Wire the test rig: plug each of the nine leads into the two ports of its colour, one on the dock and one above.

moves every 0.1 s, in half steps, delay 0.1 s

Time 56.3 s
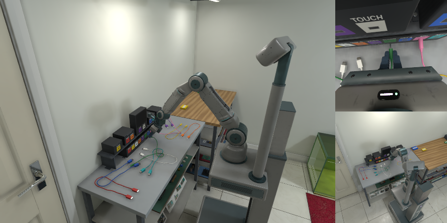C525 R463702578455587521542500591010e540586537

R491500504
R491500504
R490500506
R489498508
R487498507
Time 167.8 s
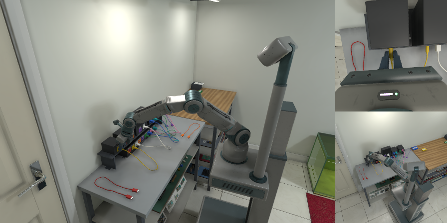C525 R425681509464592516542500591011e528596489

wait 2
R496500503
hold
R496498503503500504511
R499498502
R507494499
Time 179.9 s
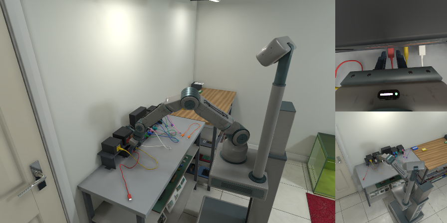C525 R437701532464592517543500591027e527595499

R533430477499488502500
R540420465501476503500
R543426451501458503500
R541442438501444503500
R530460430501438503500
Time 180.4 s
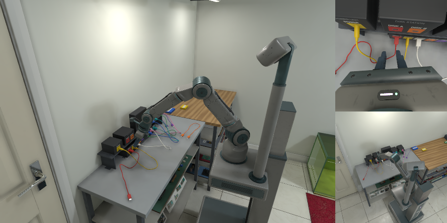C525 R447682521458591506514500599027e543579503

R517476420499436502500
R504488418499436502500
R499492419499436502500
R495492417498436504500
R495496415496434503500
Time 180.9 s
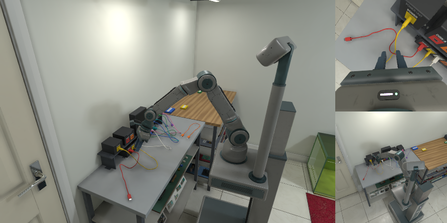C525 R449678499460590481456500590027e546577513

R494498416496436503500
R491500417496436503500e465526513
R491502417496436503500
R491504417497436501500
R492506420497436501500
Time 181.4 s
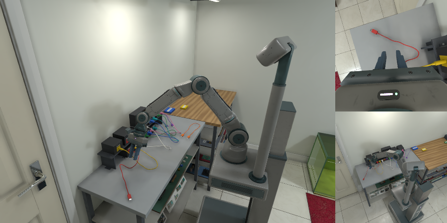C525 R447678477478589459413501549027e536585516

R491508417496436503500
R493514418496436503500
R493522421497436501500
R494540424496436500500
R495558431496440500500
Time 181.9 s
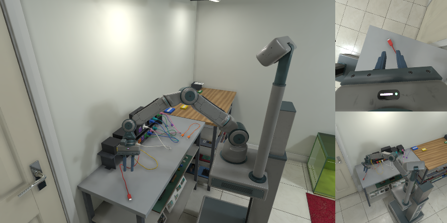C525 R445684455505587451400500491027e520603512

R498574446497454501500
R502580463498470499500
R505568475498486499500
R503550486
R502524492499500502500
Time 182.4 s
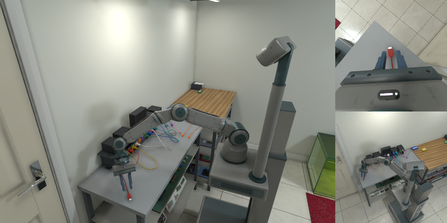C525 R445702446518586453406501466027e511620506

hold
hold
hold
hold
R503514504502496501500
R506528506503494499500
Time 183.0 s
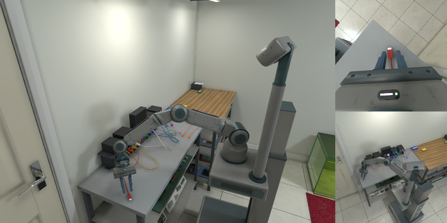C525 R445704445518587453406500465027e510621506

R505534503503494499500
R504530502
R502522501
R499516502
hold
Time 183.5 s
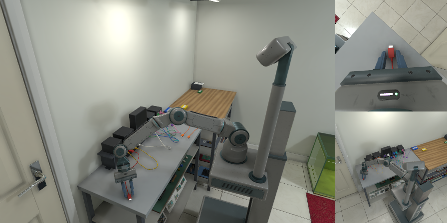C525 R446711446519587455407501463027e509625505

R500504500
R500502500500500500473
hold
hold
hold
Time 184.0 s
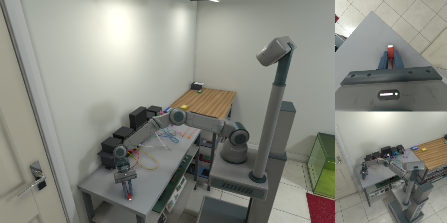C525 R446711446519587454407501462016e509625505

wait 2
R502478501
R502452508500502500500
R504434530499514502500
R507434554500528500500
R507448570500544500500
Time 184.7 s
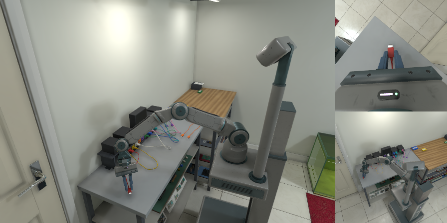C525 R447699452514587453404500473016e514614511

R509464574500558500500e553412545
R511474570498562499500e558418536
R513476567500562500500
R512480566501564498500
R512480566501564498500
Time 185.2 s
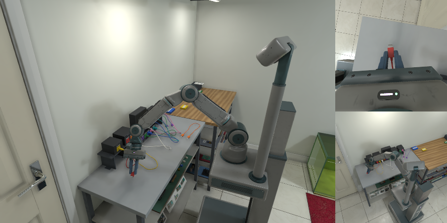C525 R450692471486587452404500529016e529593520

R512480566500562500500
R512480566500562500500
R512480566501562498500
R510482565503562499500
R510482565502562501500
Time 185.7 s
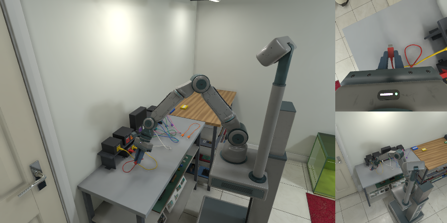C525 R453686488462587468436500577016e542580518

R512482566500564500500
R508482568500564500500
R506482567501562498500
R504484566501562498500
R501484569503564499500
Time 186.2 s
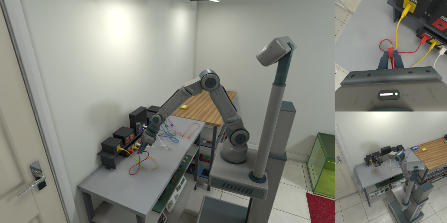C525 R455682507451587494490501599016e551574506

R491488570502564501500
R478490572502562501500
R458498568501550498500
R442504559500536500500e443548459
R444510544502520501500e447544480
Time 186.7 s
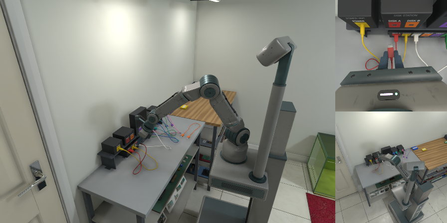C525 R447680525454587519539500592016e544581490

R458510527502508501500e463530498
R479506513
hold
hold
hold
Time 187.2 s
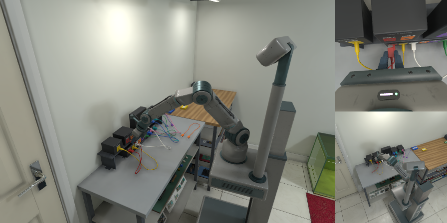C525 R441681528454587521542500591016e539585490

R499500502
R495500502
R492498502
R490498501
R491498504
R491500504
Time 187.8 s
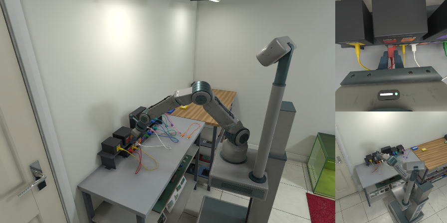C525 R439681529455587521542500591016e538586490

R491500504
R491500504
R490500506
R487500507
R484500507499500502500
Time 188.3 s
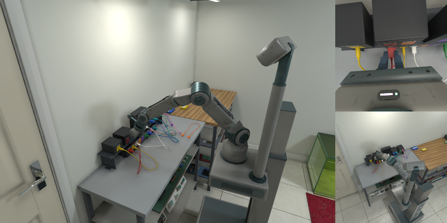C525 R437681530455587521542500591016e536588491

R484500507
R482500508
R480500507
R479500509
R476500510
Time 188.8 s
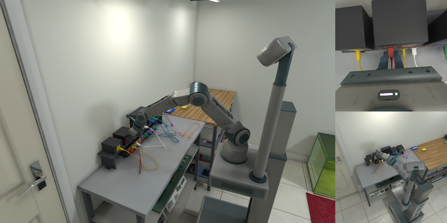C525 R436681530456588520542500591016e534589492

R496504503500500500500
R496502500501500503500
hold
hold
hold
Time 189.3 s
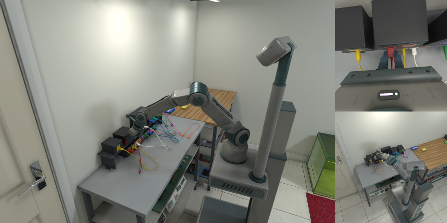C525 R436681530456587520542500591016e535588492

hold
R495500502501500503511
R497500501
R504498497501498503500
R516478493
R526456489
R546448500500494500500
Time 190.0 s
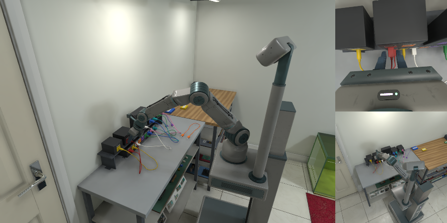C525 R438678530454587520542501591027e539585491

R564452517500488500500
R575478542499478502500
R579508560501470503500
R572522565501468503500e545468591
R563522555501468503500
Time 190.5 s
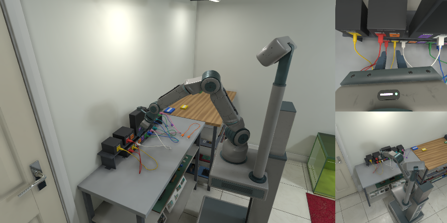C525 R456672539450586512524501597027e555572508

R557520545501468503500
R556518547501468503500
R557520550501466503500
R559522551500464504500
R564522554498462504500
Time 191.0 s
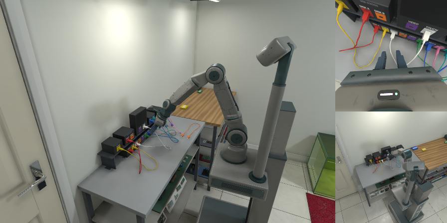C525 R471678551446584497494500600027e564570530

R578528566498456504500
R590534577500450504500
R596534583499446506500
R597534581497444505500e508530577
R597536581498444504500
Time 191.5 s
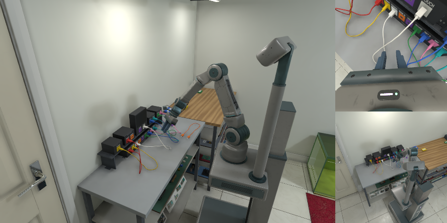C525 R494686570449582472452501588027e570575550

R597538581498446504500
R599536582496450503500
R595534580496458503500
R583532569499470502500
R568532554499484502500
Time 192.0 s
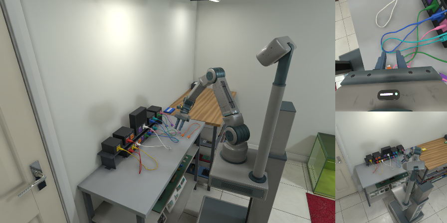C525 R520695592465579450419501559027e573586570

R539534528500492500500
R515536510
R502522501
hold
hold
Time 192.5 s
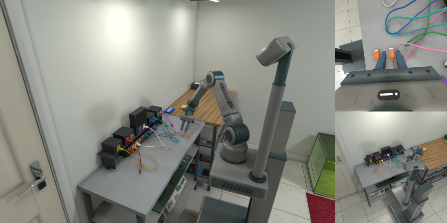C525 R527703597467579448416501554027e574591575

R498500499
hold
hold
R498500499
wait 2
R501500498
R511502492
